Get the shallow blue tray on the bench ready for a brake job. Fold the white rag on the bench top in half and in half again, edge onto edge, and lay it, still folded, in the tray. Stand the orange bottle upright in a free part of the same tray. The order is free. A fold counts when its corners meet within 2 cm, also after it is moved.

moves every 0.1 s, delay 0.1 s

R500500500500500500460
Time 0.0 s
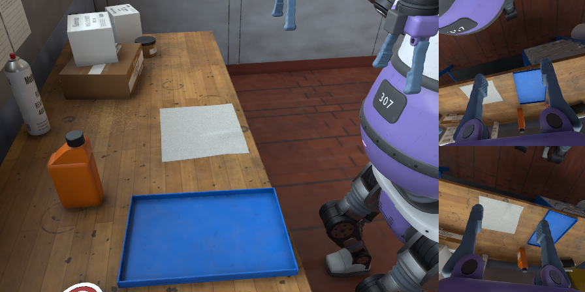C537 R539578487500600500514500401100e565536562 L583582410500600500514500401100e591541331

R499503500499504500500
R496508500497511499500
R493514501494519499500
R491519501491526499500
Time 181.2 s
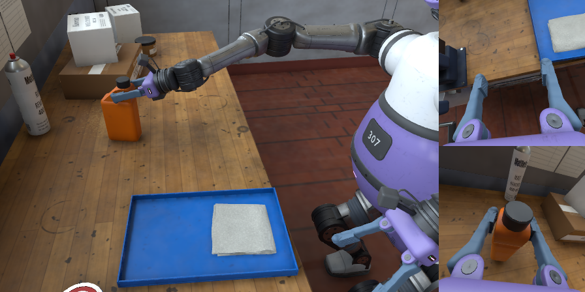C537 R424624476406531512512500599048e542598516 L549630334430571490486500599100e661600307

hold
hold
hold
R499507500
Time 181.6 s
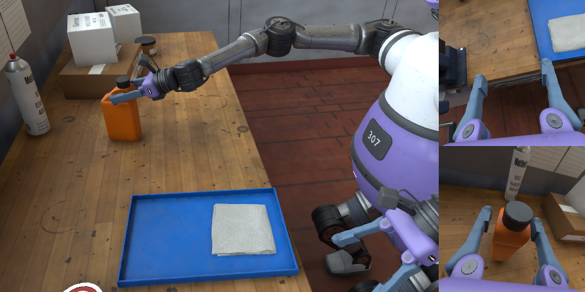C537 R424625476406531512512500599072e542598516 L549630334430571490486500599100e661600307

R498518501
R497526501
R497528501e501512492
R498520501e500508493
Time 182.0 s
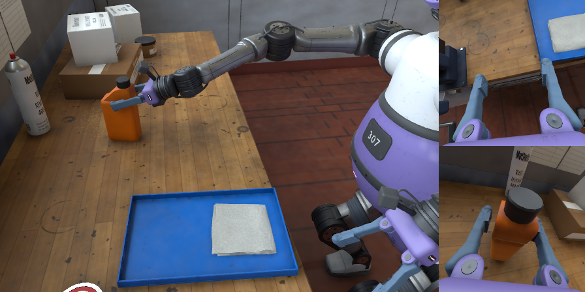C537 R423633476406531512512500599072e542603513 L549630334430571490486500599100e661600307

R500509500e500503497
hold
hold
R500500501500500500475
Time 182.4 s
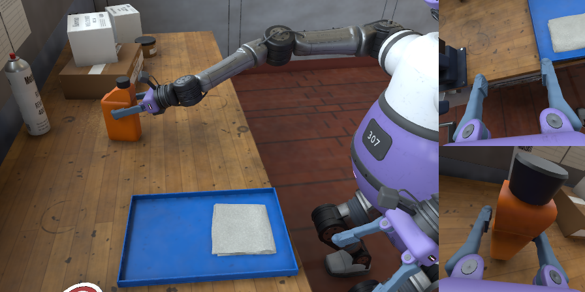C537 R423637476406531512512500599072e542604512 L549630334430571490486500599100e661600307

hold
hold
hold
hold
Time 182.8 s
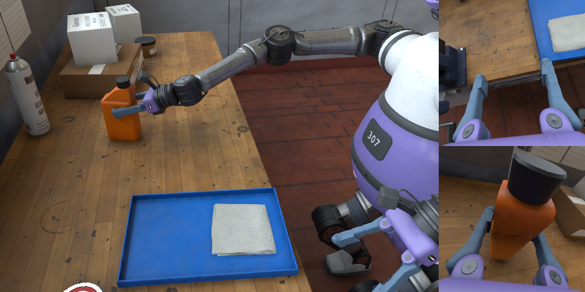C537 R423637477406531511512500599054e542604512 L549630334430571490486500599100e661600307

hold
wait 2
R503489500
R505478500
R506468499
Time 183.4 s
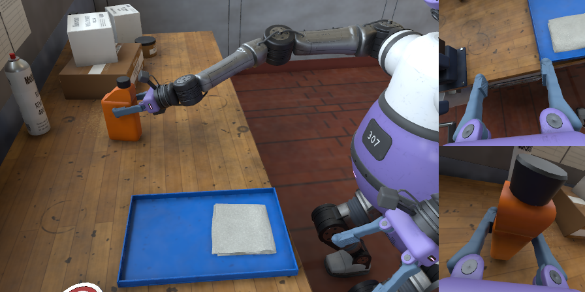C537 R424636477406532512512500599053e542603513 L549630334430571490486500599100e661600307

R507467498500500501500
R505479499
hold
hold
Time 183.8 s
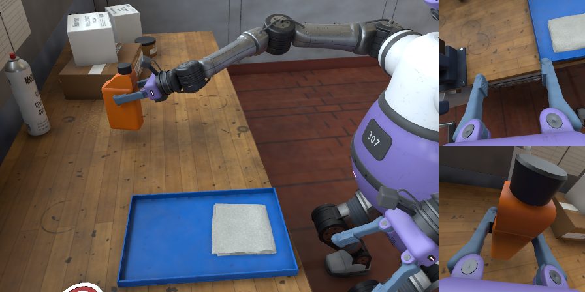C537 R426626476406532512512500599052e542597517 L549630334430571490486500599100e661600307

hold
hold
hold
R501496499
R501495499
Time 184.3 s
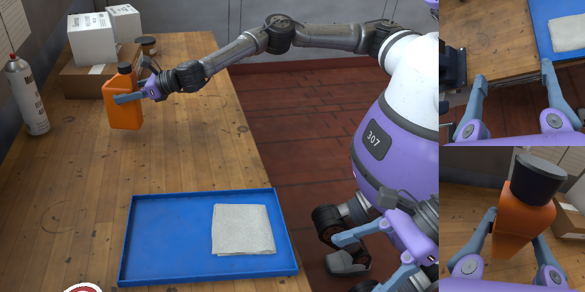C537 R426626476406531512512500599052e542597517 L549630334430571490486500599100e661600307

hold
hold
hold
R506497489500498501500
R512497476500496501500
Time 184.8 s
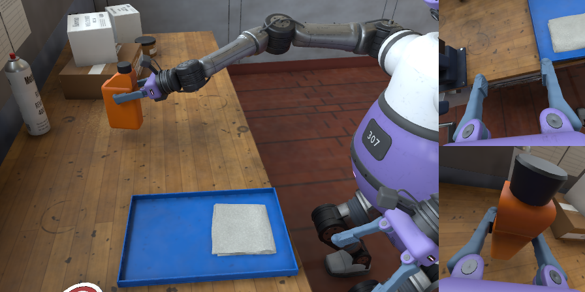C537 R426625476406531511512500599052e542596517 L549630334430571490486500599100e661600307

R518496463500494500500
R520496456500493500500
R522497452500492501500e500496486
R522498452500492501500e501496485
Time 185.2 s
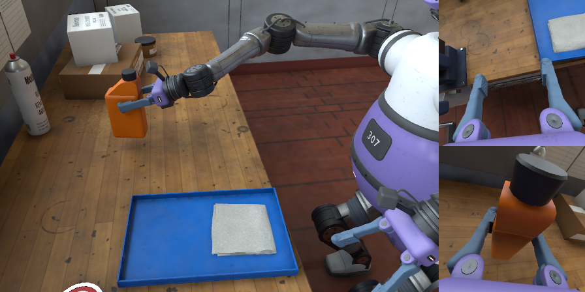C537 R432625462405531504504500600052e542596515 L549630334430571490486500599100e661600307

R522497453500492500500e501497483
R522497453500491500500e501497482
R522497453500491501500e502498482
R522497453500492501500e503500479
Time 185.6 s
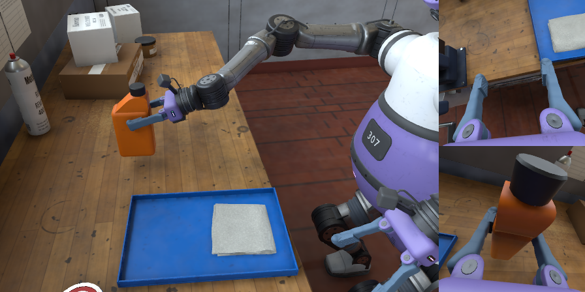C537 R443625437405531490489500599052e543594505 L549630334430571490486500599100e661600307

R522498453500492500500e504500477
R522498453500492500500
R522497453500492501500
R523497453500492501500
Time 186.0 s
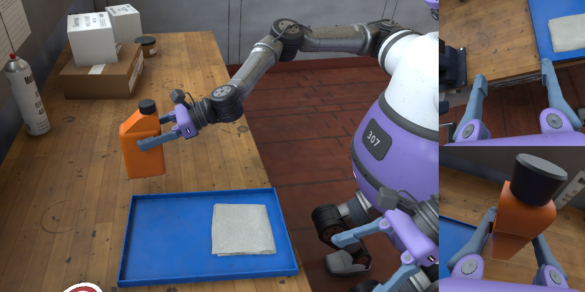C537 R452625416407531478477500597052e545595494 L549630334430571490486500599100e661600307

R523497454500492500500
R522498454499492500500
R520504457499492501500
R518512464500493501500
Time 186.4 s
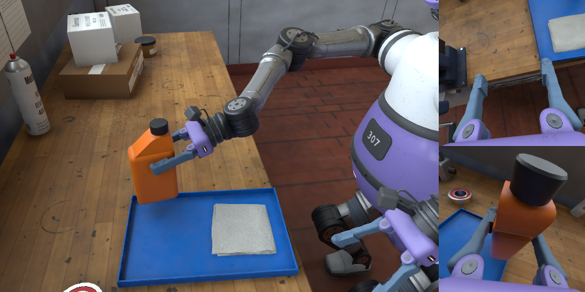C537 R460625398410531469467500594052e548597485 L549630334430571490486500599100e661600307

R511518480
R504519494
R500514501
R500508502
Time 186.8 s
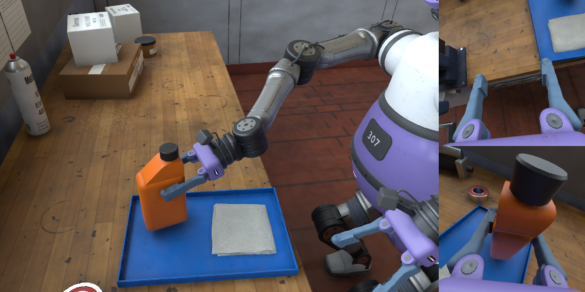C537 R465633387412530463461500592052e552603477 L549630334430571490486500599100e661600307

R501503501
R501501501
hold
hold
R500502500500500500540
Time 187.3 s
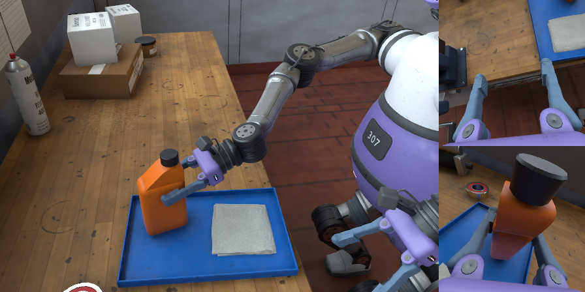C537 R465636387412530463461500592052e552604477 L549630334430571490486500599100e661600308

R502502501500500500540
R511500505500499500540e493491512 Le500501500
R521497509500500500523
R532494514500500500500
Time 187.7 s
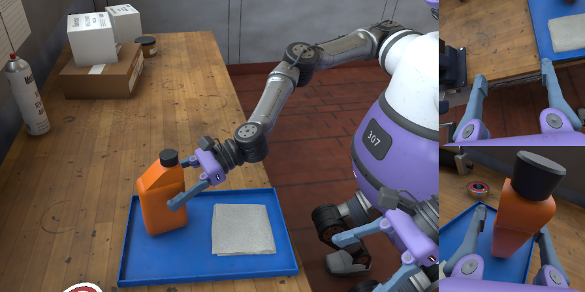C537 R468635389412530463461500592093e549601482 L549630334430571490486500599100e661600308

R541493518
R542489521e490480531
R540485522
R537482524
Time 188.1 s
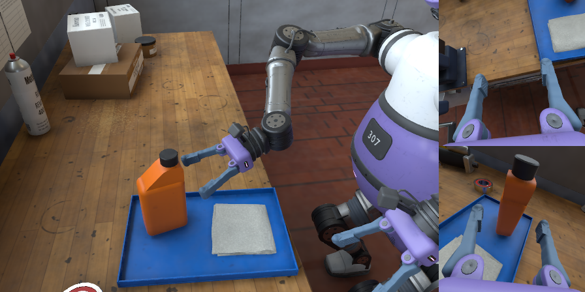C537 R483632396412530462461500592100e545595493 L549630334430571490486500599100e661601308

R535479526
R534478527e499478526
R532478525e501477523
R525483520
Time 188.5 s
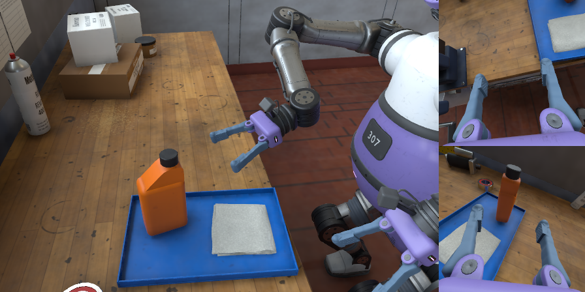C537 R501622409412530462461500592100e544584508 L549630334430571490486500599100e661601307

R517489514
R509494507
hold
hold
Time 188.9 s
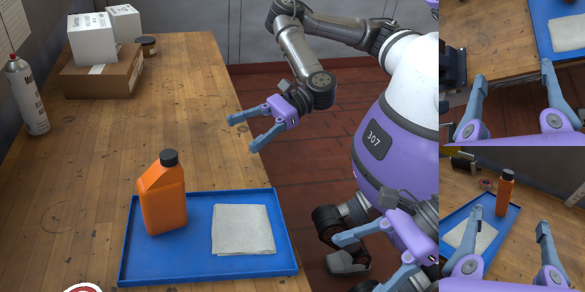C537 R508617414412530463461500592100e544581511 L549630334430571490486500599100e661601307

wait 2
R500501500
R500502500
hold
R500501500
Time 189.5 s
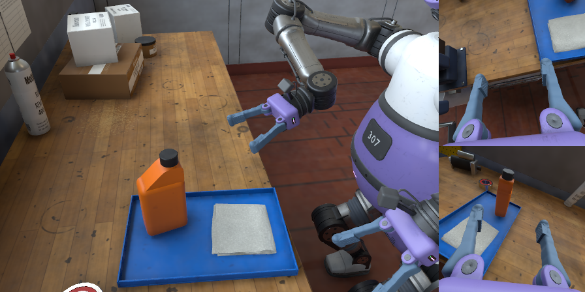C537 R508618414412531463461500592100e544582511 L549630334430571490486500599100e661601307

hold
hold
hold
hold
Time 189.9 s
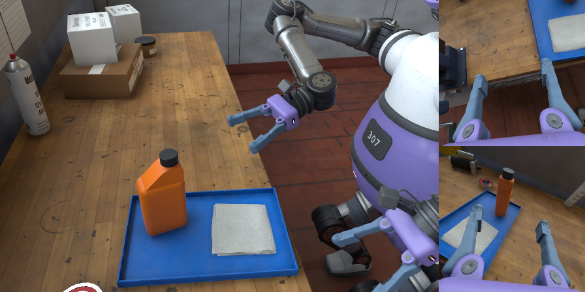C537 R508618414412531463461500592100e544582511 L549630334430571490486500599100e661601307

hold
hold
hold
hold
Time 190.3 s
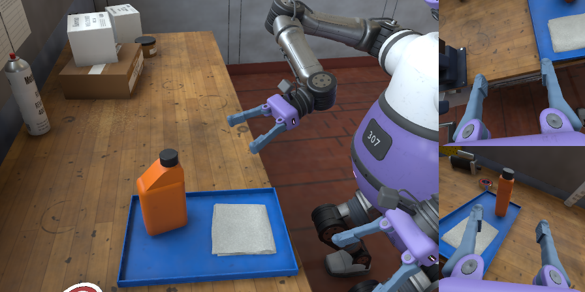C537 R508618414412531463461500592100e544582511 L549630334430571490486500599100e661601307

done
